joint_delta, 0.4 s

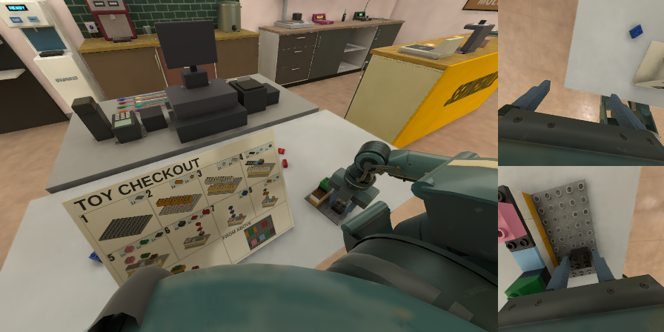R joints 101 112 -123 130 -108 75 -79, 227 -435 25, 0 0 -100, -99 -17 0, 41. L joints 106 99 -79 130 106 -111 34, 261 400 247, 0 0 -100, 0 -100 0, 110. Torso joints 350. Base. Head -29 45. Camera 101 -39 501, 62 -34 -70, -48 -88 0

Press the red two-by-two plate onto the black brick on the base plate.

R500504514504511512495504 L499501499501499501499500 T501 B500500500 E501500
